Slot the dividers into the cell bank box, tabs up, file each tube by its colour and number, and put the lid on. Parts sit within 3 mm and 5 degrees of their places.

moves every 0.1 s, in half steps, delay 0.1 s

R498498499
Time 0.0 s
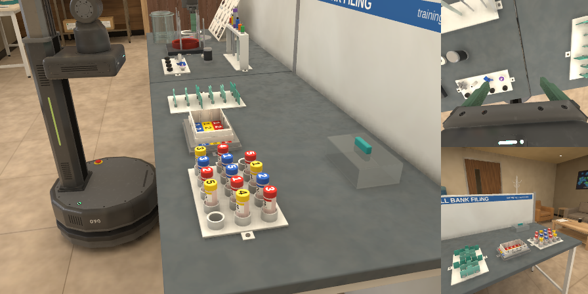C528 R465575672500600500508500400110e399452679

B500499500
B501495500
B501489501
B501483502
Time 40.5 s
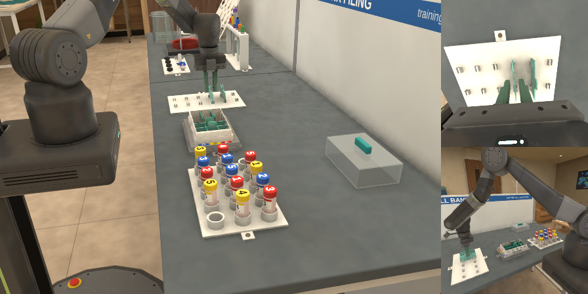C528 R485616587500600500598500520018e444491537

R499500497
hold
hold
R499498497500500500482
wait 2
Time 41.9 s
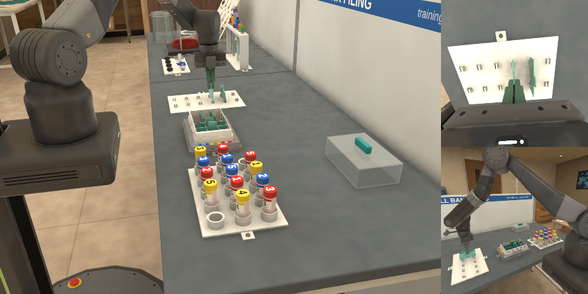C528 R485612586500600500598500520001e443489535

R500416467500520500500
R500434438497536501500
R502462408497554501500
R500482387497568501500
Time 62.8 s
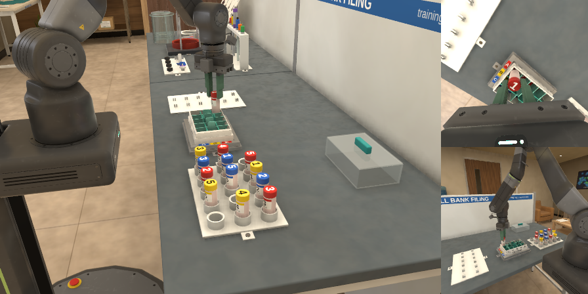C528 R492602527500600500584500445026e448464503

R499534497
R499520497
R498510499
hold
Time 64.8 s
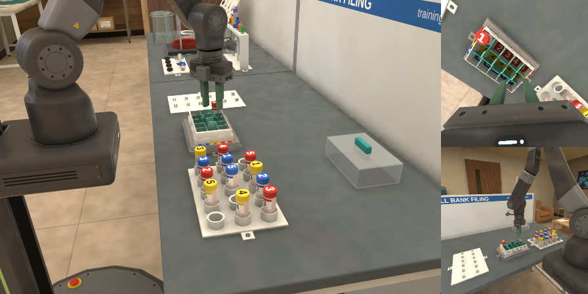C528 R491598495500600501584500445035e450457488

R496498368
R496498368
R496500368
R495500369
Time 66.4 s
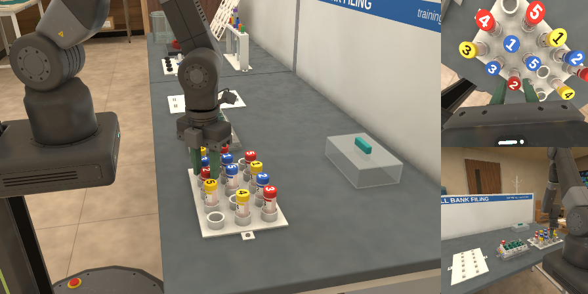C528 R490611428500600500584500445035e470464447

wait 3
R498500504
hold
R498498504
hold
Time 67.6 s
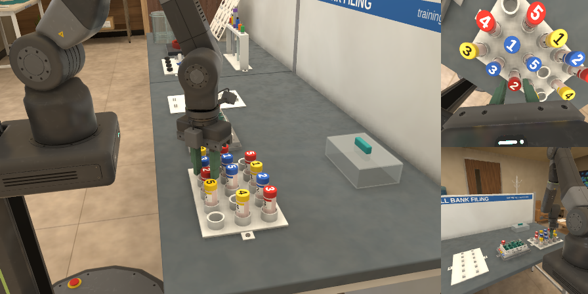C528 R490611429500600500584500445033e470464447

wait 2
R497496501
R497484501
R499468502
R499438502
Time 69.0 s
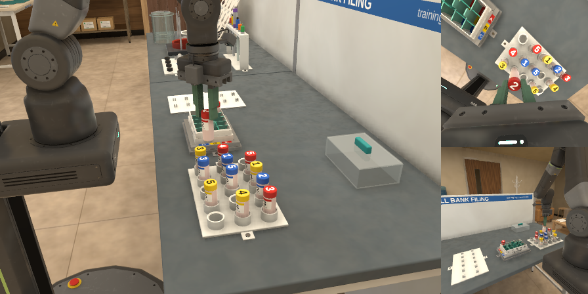C528 R491583449500600499584499445026e440448459

R504502628
R504502628
R506502629
R506500629
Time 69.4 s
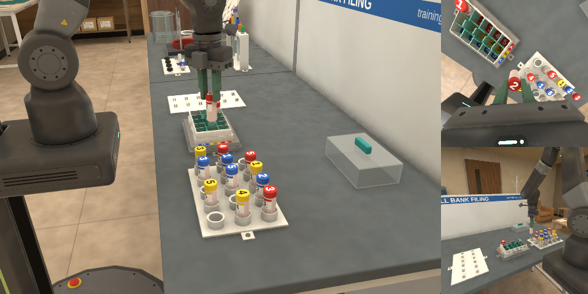C528 R491583473500600499584499445026e439448470

R504500628
R503502619
R504502608
R505504588
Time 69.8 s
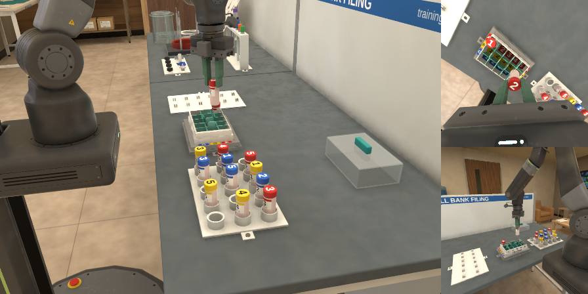C528 R492583503500600499584499445026e440451482

R502508565
R502518538
R501528521
R501526507
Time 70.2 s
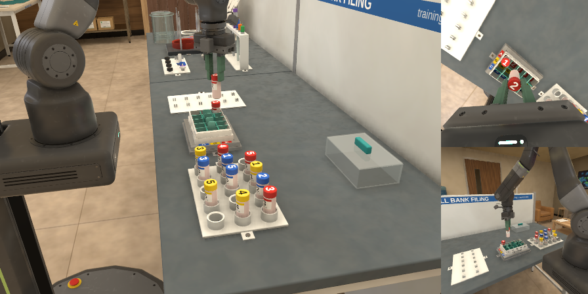C528 R493585518500600500584500445026e442455491

R500518500
R497508496
hold
hold
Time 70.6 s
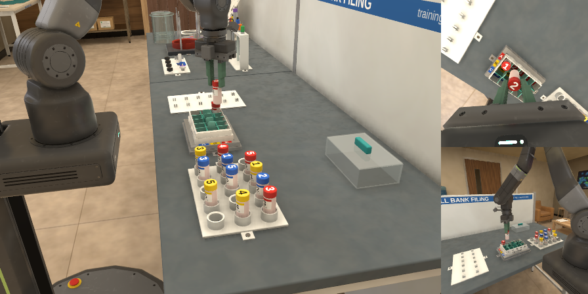C528 R493589520500600500584500445026e444457493

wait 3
R499498497
hold
hold
R499508497
R499520497
R500538500
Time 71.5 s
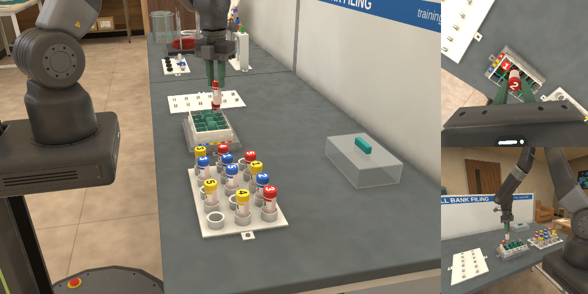C528 R493590519500600500584500445026e444457494

R500552500
R499558497
R499554497
R498544499
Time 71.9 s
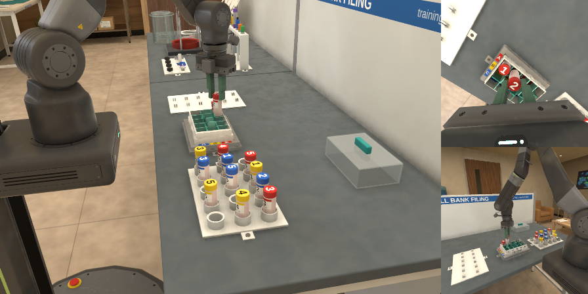C528 R494601519500600500584500445026e450462499

R498534499
R499520497
R499510497
hold
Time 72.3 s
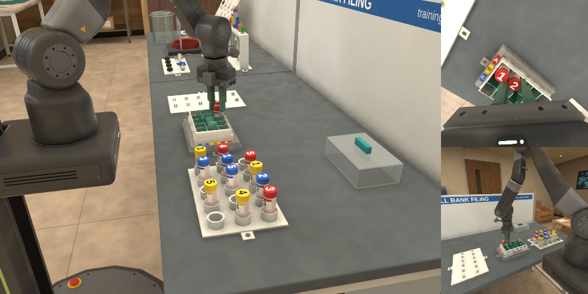C528 R494608519500600500584500445026e455467504

R498504499
hold
hold
R499504497500500500510
R499504497500500500509
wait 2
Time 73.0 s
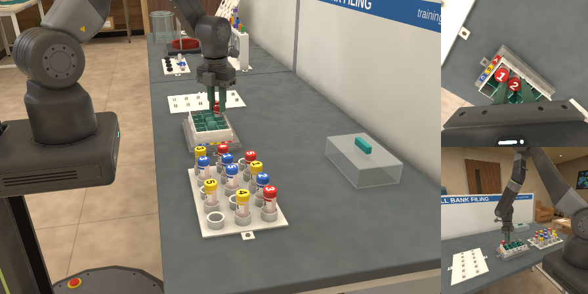C528 R494609519500600500584500445026e455467504

hold
hold
R496492498
R498478499
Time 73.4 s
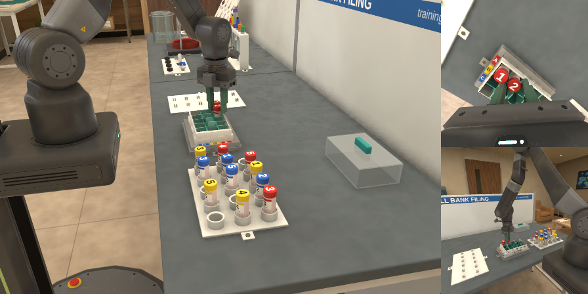C528 R494609519500600500584500445035e455468504

R500462496
R502448487
R507452466
R513470440
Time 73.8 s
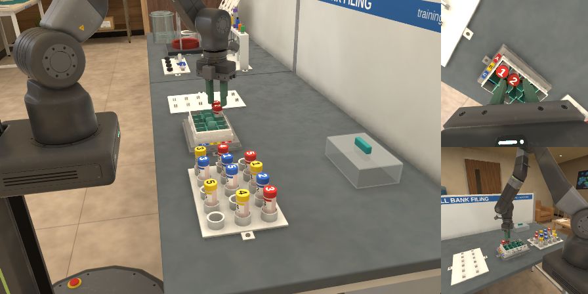C528 R494604519500600500584500445035e451463500

R520488415
R525496395
R529500383
R530500381
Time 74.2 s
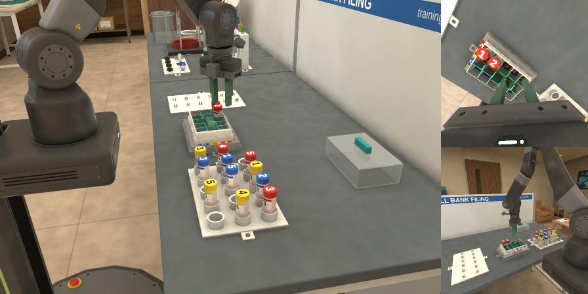C528 R497598505500600500584500445035e453459489

R530498381
R530498379
R530500379
R530500381
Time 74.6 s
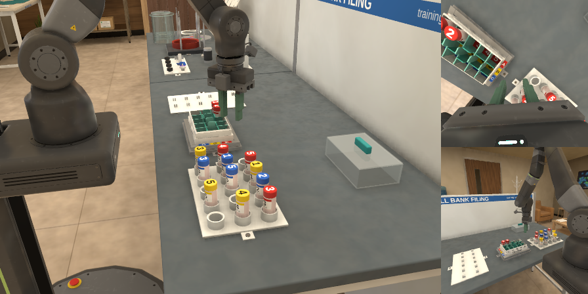C528 R505598476500600501584500445035e459459475

R530498381
R530498381
R530500379
R530500379
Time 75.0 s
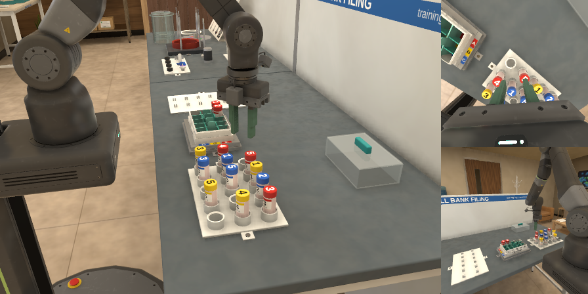C528 R512598450500600501584500445035e465460461

R529500383
R528498389
R526502399
R520506415
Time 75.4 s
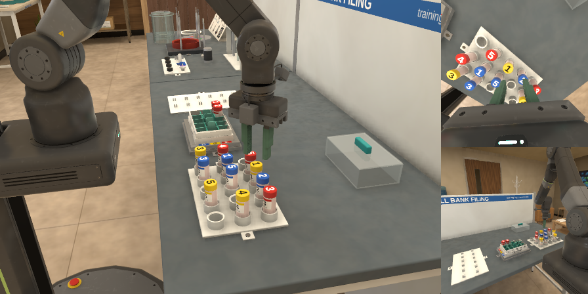C528 R518598425500600501584500445035e470464447

R515518436
R511532459
R507542477
R501544489
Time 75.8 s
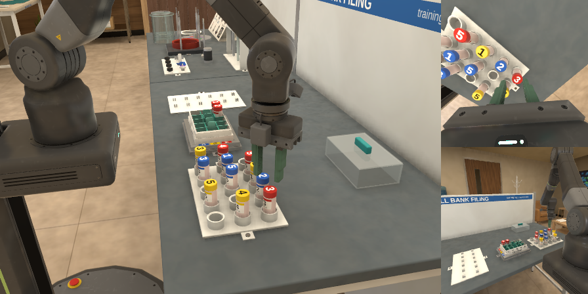C528 R522602410500600501584500445035e475469438

R498536499
R496522503
R496510503
R497502501
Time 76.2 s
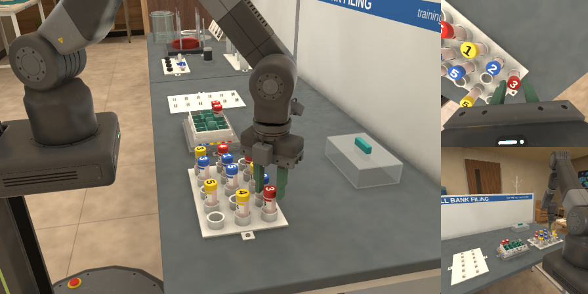C528 R523610409500600500584500445035e480474436

hold
hold
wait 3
R497498505
hold
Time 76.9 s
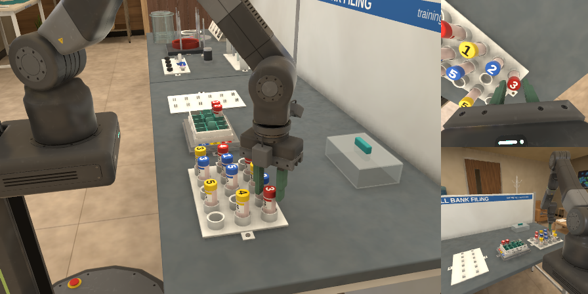C528 R523611409500600500584500445035e480474436

hold
hold
R497498501500500500486
hold
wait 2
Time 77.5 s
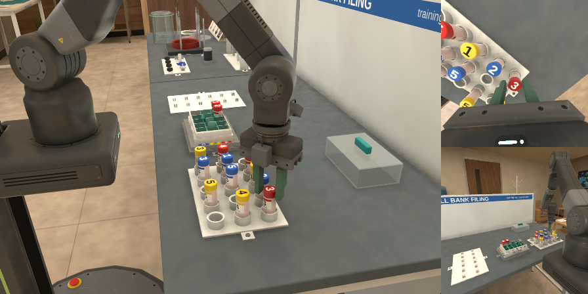C528 R523611409500600500584500445029e480474436

R499496502
R499484502
R497466501
R497436501
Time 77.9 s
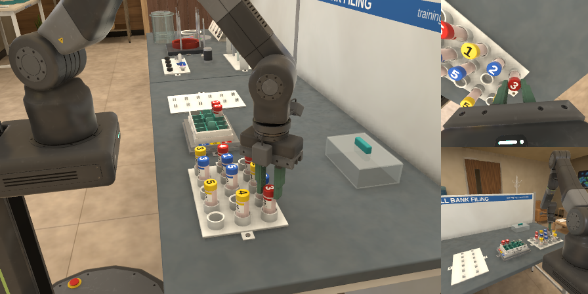C528 R523610409500600500584500445026e479473437

R496414503
R494406517
R489412537
R481432568
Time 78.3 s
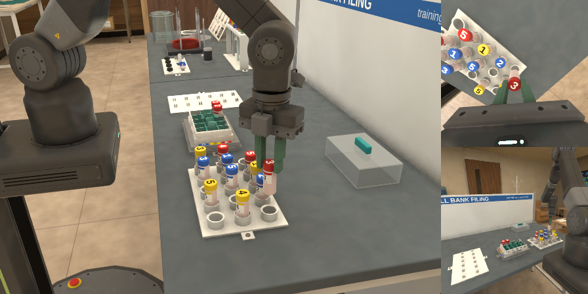C528 R522593410501600500584500445026e469464440

R473456595
R468480615
R466494623
R465498625
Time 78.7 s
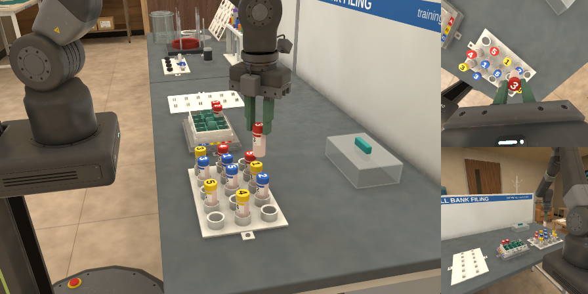C528 R517583429500600500584500445026e458456451

R466498623
R466500623
R465500625
R465500625
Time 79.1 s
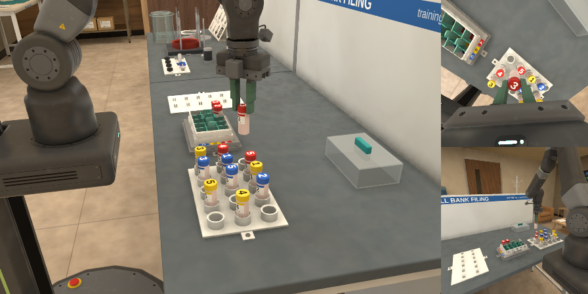C528 R510583456500600500584499445026e452453463

R465498625
R466500623
R466500623
R469500616
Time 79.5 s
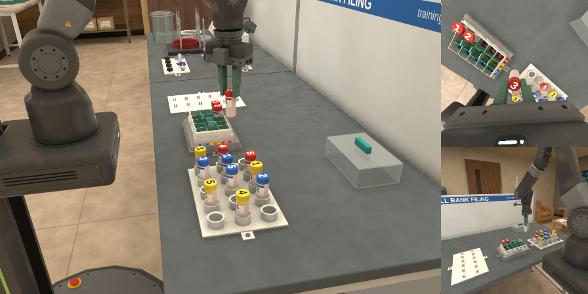C528 R503583483500600499584499445026e446452474

R472500606
R477502586
R483506565
R490518540
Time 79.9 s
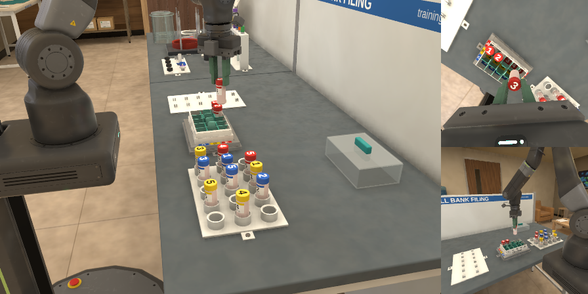C528 R496583506500600499584499445026e442453484

R494528522
R497526507
R498518499
R499508497
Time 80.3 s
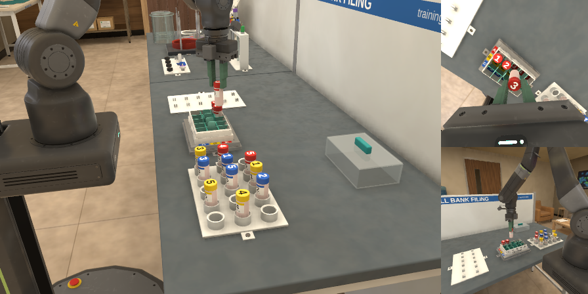C528 R495588512500600500584500445026e444455489

hold
hold
hold
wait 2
R500500496
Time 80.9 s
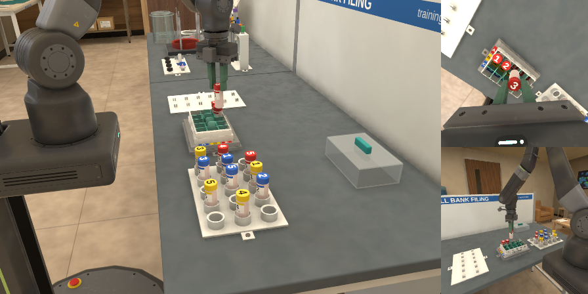C528 R495589512500600500584500445026e445456490

hold
hold
hold
R498506499
R498518499
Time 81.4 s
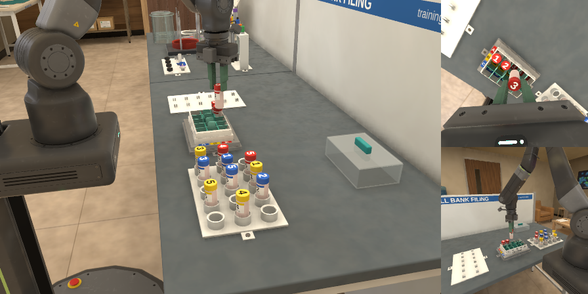C528 R495589511500600500584500445026e445456490

R498536499
R498552499
R498558499
R498556499
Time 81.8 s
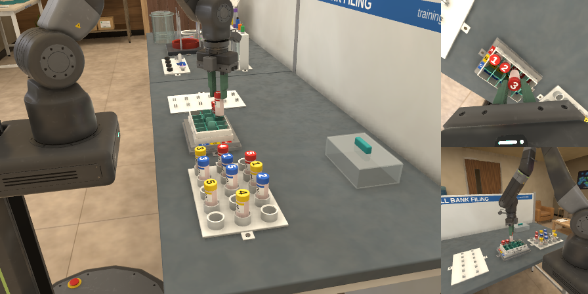C528 R495597511500600500584500445026e450459494

R498544499
R499534497
R499520497
R499510497
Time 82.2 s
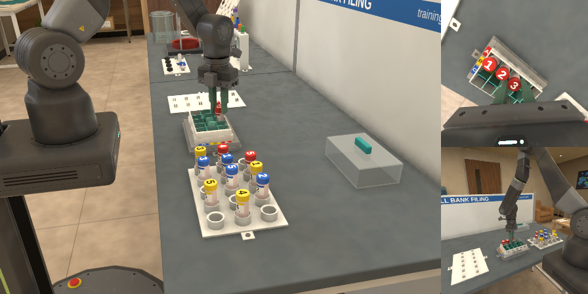C528 R495607512500600500584500445026e456465499

hold
hold
R498502499500500500510
R498502499500500500509
hold
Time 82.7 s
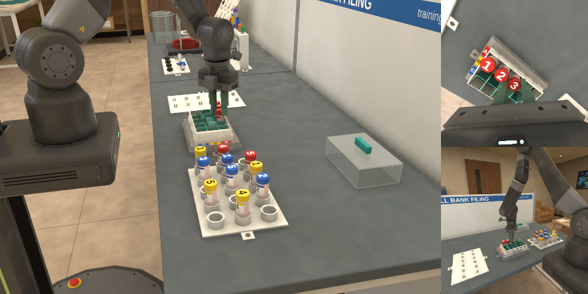C528 R495608511500600500584500445026e457466500

hold
hold
hold
R499492497
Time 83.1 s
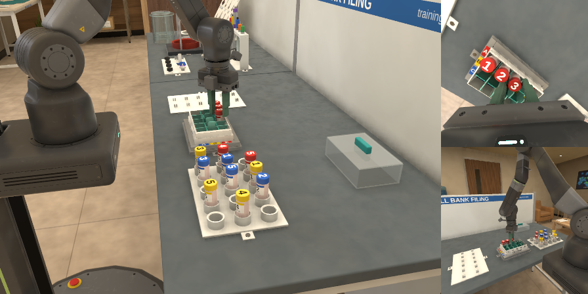C528 R495609512500600500584500445035e457466500

R499478497
R499460493
R499448484
R499454460
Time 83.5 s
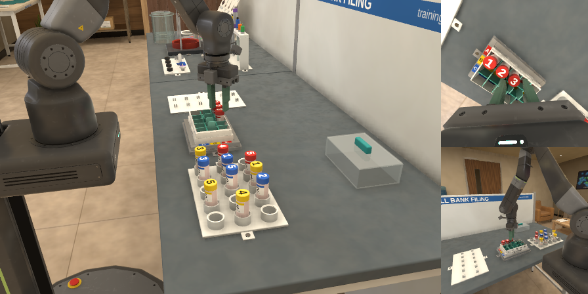C528 R495603511500600500584500445035e454463497

R503474428
R505490401
R505498381
R505500372
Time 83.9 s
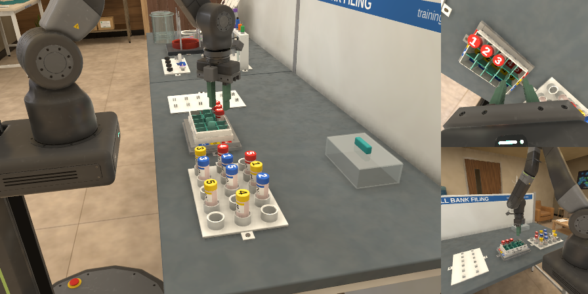C528 R496598494500600501584500445035e452458487

R507500373
R506500384
R504504398
R502514421
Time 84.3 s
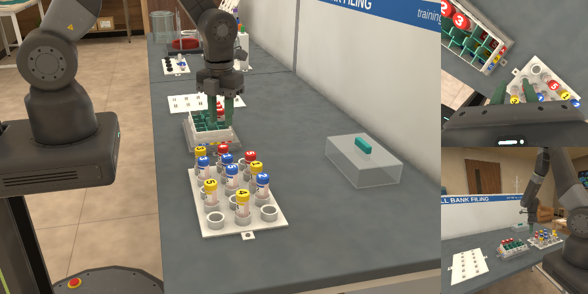C528 R498598468500600501584501445035e457456473

R501530445
R502542468
R501548485
R498540495
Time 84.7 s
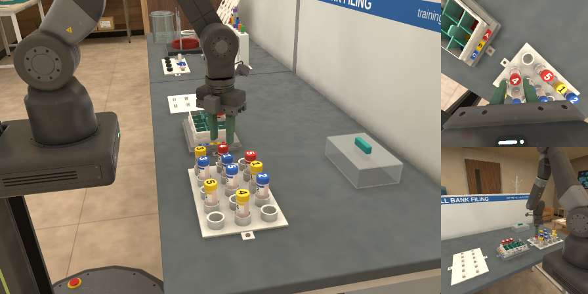C528 R498605457500600501584500445035e464460467

R498526499
R498512499
hold
hold
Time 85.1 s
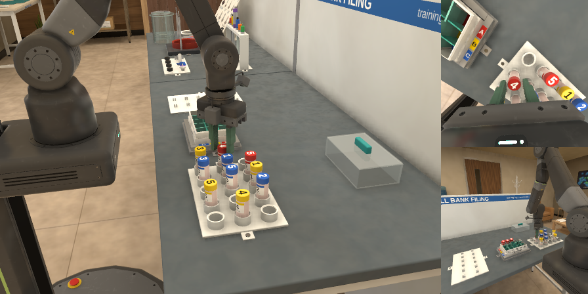C528 R498611457500600500584500445035e470464468

hold
R499500502
R499500502500500500486
hold
R498498499
hold
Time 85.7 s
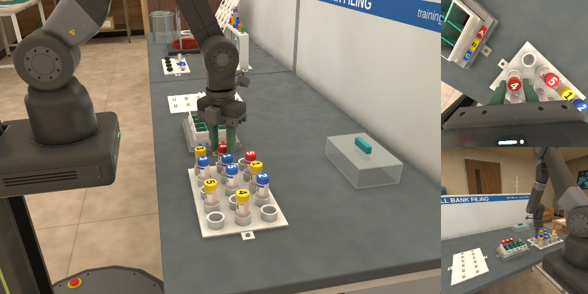C528 R498611457500600500584500445035e470465468

hold
hold
R498496499
R498484499
R497468501
